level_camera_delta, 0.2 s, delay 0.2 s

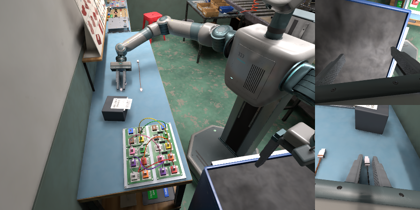R -236 692 868, 2 57 -82, -100 0 -3, 27. L 308 446 171, 0 100 0, -47 0 88, 128. Base. Camera 1509, -1 70 72, 100 1 0

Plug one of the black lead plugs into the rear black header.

R500500500500500500473 L500500500500500500500 B500500500
